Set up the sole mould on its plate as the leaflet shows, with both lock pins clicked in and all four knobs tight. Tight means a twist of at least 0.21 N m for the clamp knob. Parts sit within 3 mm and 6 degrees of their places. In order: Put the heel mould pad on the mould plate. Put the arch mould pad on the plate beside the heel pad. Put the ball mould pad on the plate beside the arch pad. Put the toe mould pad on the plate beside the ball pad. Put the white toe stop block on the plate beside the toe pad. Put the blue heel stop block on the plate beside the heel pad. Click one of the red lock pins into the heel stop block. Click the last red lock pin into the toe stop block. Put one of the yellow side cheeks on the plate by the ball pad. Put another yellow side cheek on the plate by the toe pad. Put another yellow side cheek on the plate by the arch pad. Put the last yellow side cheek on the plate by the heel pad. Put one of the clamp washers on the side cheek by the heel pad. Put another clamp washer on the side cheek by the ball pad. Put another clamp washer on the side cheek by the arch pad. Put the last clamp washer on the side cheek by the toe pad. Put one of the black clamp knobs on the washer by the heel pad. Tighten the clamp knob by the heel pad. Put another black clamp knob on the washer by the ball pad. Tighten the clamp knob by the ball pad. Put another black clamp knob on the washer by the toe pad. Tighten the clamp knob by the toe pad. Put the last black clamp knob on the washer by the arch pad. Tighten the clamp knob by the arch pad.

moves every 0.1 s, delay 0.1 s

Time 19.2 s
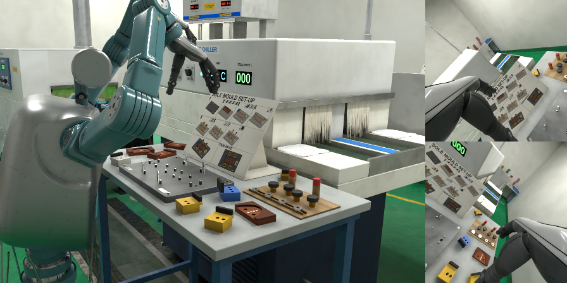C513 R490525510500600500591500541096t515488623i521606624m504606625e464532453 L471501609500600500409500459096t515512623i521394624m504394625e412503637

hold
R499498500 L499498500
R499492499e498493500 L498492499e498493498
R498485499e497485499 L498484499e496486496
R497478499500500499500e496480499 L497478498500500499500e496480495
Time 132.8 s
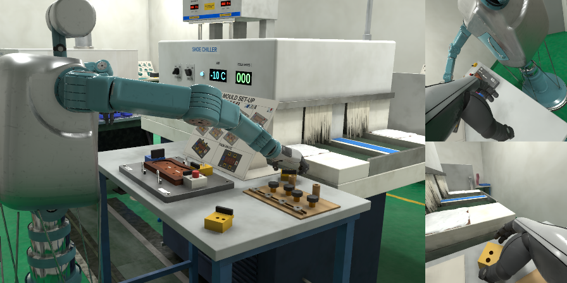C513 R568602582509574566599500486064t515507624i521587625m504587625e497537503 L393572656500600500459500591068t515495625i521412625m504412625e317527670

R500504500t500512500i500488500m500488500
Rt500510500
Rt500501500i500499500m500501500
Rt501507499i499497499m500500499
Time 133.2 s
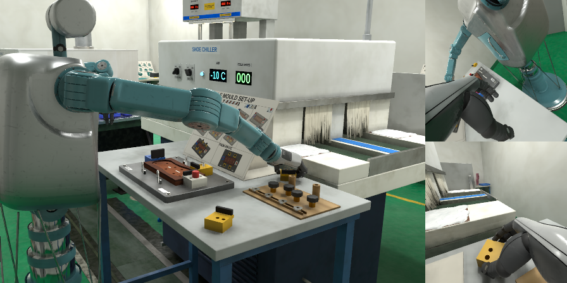C513 R568603582509574566599500486049t515515625i521578626m504579625e497538504 L393572656500600500459500591068t515495625i521412625m504412625e317527670

R500501500t501512498i499494499m500498499
Ri499492499m500496499
Rt500513498i500490499m500494499
hold
Rt500513498
R501501499
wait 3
R500490500
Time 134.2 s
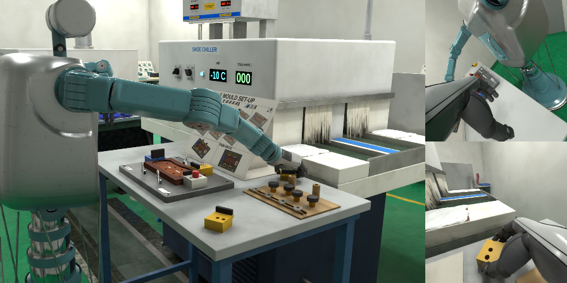C513 R568603582509574566599500486047t515515624i521577625m504578625e497538504 L393572656500600500459500591068t515495625i521412625m504412625e317527670

R500477500e502482495
R501461501e502472493
R500452500e501468491
R499446500e499466489
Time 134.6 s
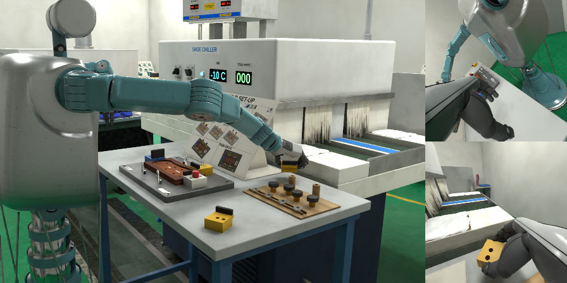C513 R568589582509574566599500486047t514515624i521577625m504578625e497528501 L393571656500600500459500591068t515495625i521412625m504412625e317527670

R499444500500500500500e498468490
R500444500e497469493
R498445500e495469493
R486452497500496500500
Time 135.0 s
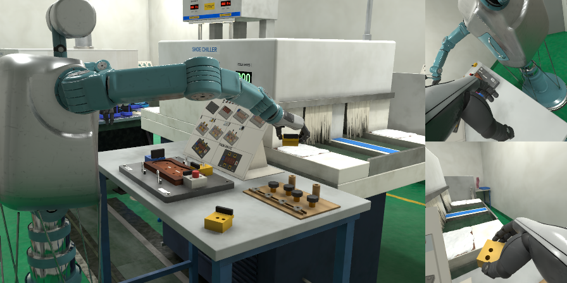C513 R568566582510574566599500485047t514515624i521577625m504578625e496515497 L393572656500600500459500591068t515495625i521412625m504412625e317527670

R473461494500491500500
R461476490500483500500
R453488489500475500500
R449497488500470501500
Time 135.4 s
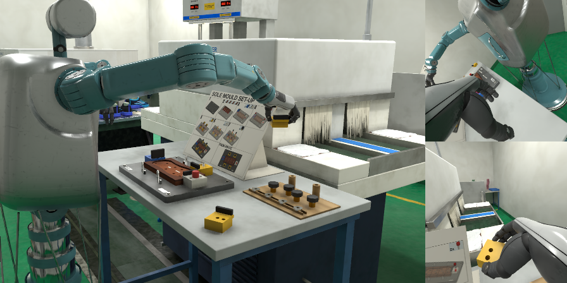C513 R552555578495575566600500508047t514515624i521577625m504578625e492511483 L393572656500600500459500591068t515495625i521412625m504412625e317527670

R449499489500468501500
R449500489500467500500
R448500489500467500500t502514498i500492499
R448499490501467500500e493513483
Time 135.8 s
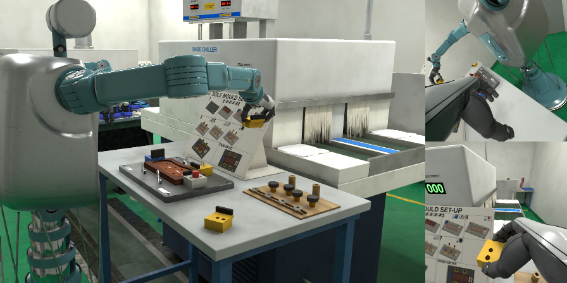C513 R530555573466575557586500552047t514515624i521577625m504578625e488517470 L393572656500600500459500591068t515495625i521412625m504412625e317527670

R448499490501468501500
R448499490500468501500
R447500490500467500500
R447500491500468500500
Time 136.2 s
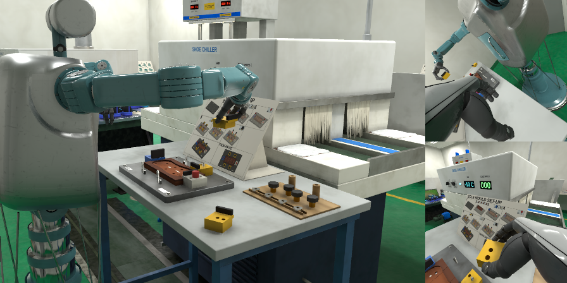C513 R507554567444575535553500585047t514515624i521577625m504578625e486521466 L393572656500600500459500591068t515495625i521412625m504412625e317527670

R447501491500468501500
R447501491500468501500e505499508
R446501492499468501500
R447504492499468501500
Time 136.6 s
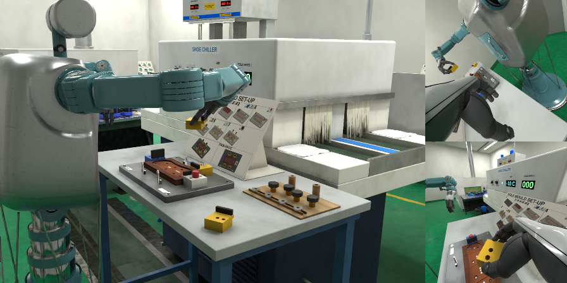C513 R484555562434575507510500599047t514515624i521577625m504578625e488521468 L393572656500600500459500591068t515495625i521412625m504412625e317527670

R448511492499468501500
R455525493500468500500
R464538496500468500500e514509529
R476547498499472501500e514513533
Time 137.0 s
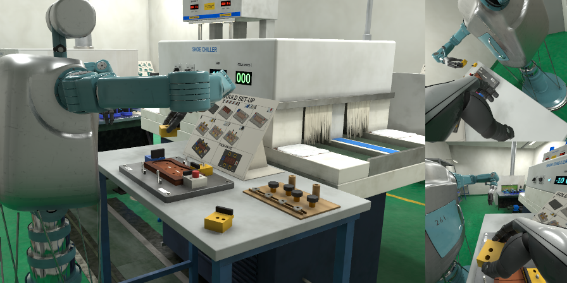C513 R465564557438575476464500593047t514515624i521577625m504578625e492524478 L393571656500600500459500591068t515495625i521412625m504412625e317527670

R485549499499478501500e512517534
R492542500500486500500
R497531500500493500500
R499520500
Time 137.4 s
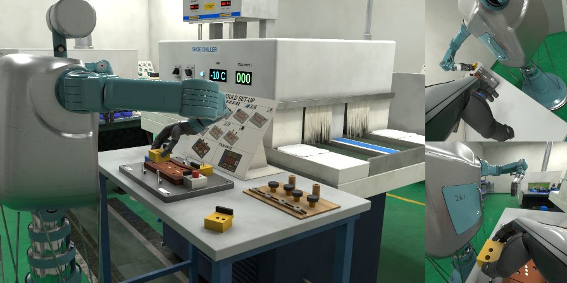C513 R461582557445574462444500583047t514515624i521577625m504578625e495531488 L393572656500600500459500591068t515495625i521412625m504412625e317527670

R500513500
R500508500
R500505500
Rt503514498i499492499
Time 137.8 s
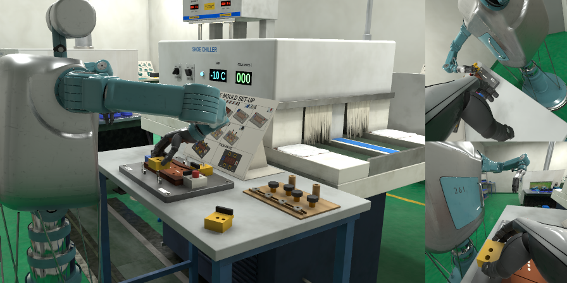C513 R461586557445574462444500583047t514515624i521577625m504578625e496533489 L393572656500600500459500591068t515495625i521412625m504412625e317527670

hold
hold
hold
hold
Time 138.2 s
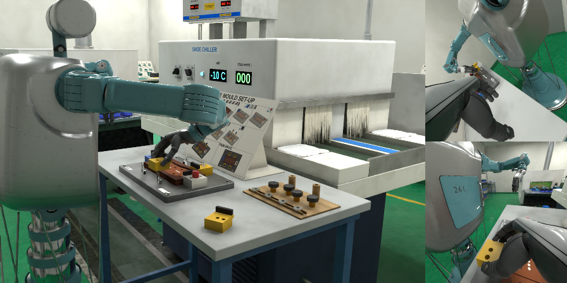C513 R461586557445574462444500583047t516515624i521577625m504578625e495533489 L393572656500600500459500591068t515495625i521412625m504412625e317527670

hold
hold
R500499501
Rt500514498
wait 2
R499501500501500500500
R499503501502499500500
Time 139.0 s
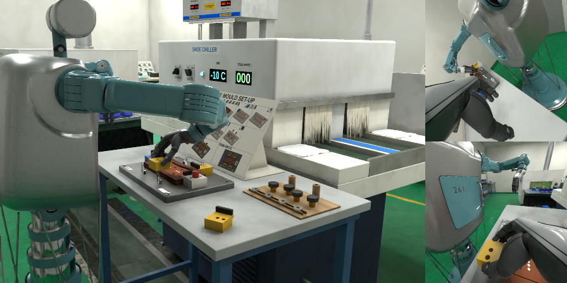C513 R461586557445574462444500583047t515515624i521577625m504578625e496533489 L393572656500600500459500591068t515495625i521412625m504412625e317527670

R500505501
R500506500
R500507500
R500509500
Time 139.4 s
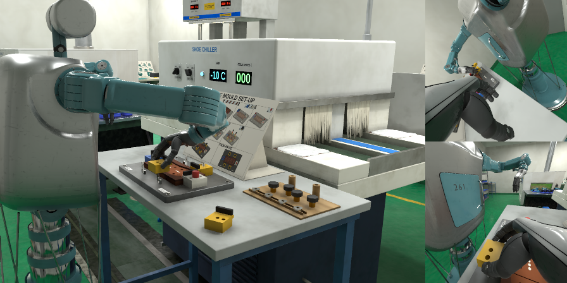C513 R461589557445575463443499582047t515515624i521577625m504578625e495534489 L393572656500600500459500591068t515495625i521412625m504412625e317527670

R500512500
R500513500
R500511500e500502503
R500510500e500501503
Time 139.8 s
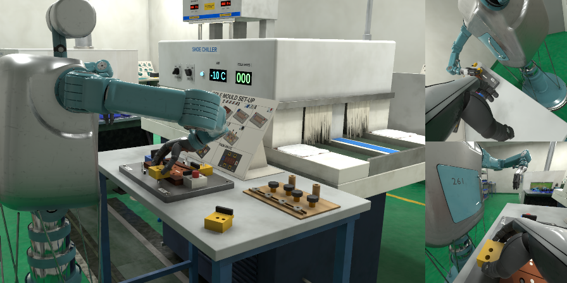C513 R461594557445575463443499582047t515515624i521577625m504578625e495536490 L393571656500600500459500591068t515495625i521412625m504412625e317527670

R500508500
R500507500
R500506501
R500506501
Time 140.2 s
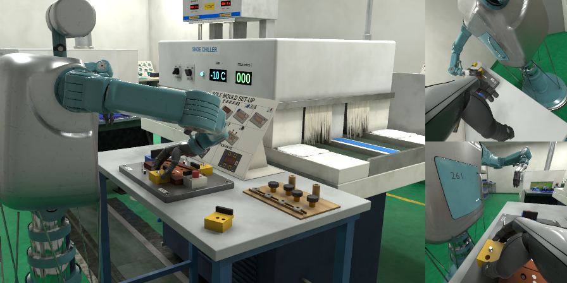C513 R461597557445575463443499582047t515515624i521577625m504578625e495538491 L393572656500600500459500591068t515495625i521412625m504412625e317527670

R500504500
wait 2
Rt500507500i500496500m500498500
Rt499500500i499500500m500499500
Rt500499500i500501500m500501500
Rt500499500i500502500m500502500
Rt500498500i500502500m500503500
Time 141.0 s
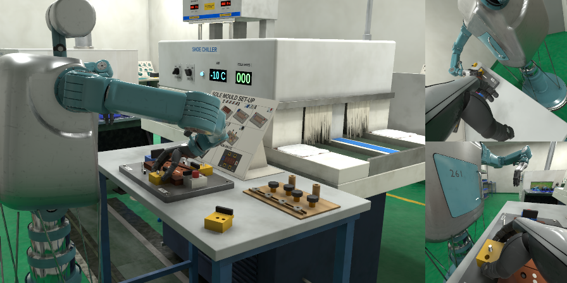C513 R461598557445575463443499582050t516513624i521579626m504579625e495538491 L393572656500600500459500591068t515495625i521412625m504412625e317527670

Rt500498500i500503500m500503500
Rt500494500i500507500m500506500
R500500500
Rm500504500
hold
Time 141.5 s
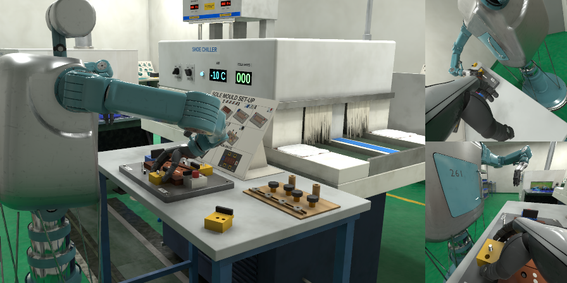C513 R461599557445575463443499582062t515508624i521586626m504585625e495538491 L393572656500600500459500591068t515495625i521412625m504412625e317527670

R500495500
R500486500
R500474500 L505501502500499500500
R500463500 L513502506500498500500
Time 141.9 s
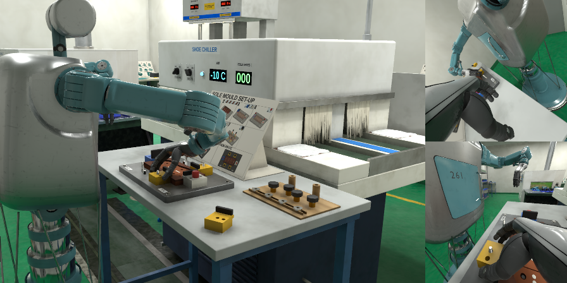C513 R461595557445575463443499582064t516507624i521586626m504586625e495536490 L393572656500600500459500591068t515495625i521412625m504412625e317527671

R501455500e500478492 L524504511499492499500
R501450499500500500500e500476493 L535506515498484498500
R505455490501499498500e497479486 L542508518496475497500
R515466476504499496500e491485472 L546508520495469496500
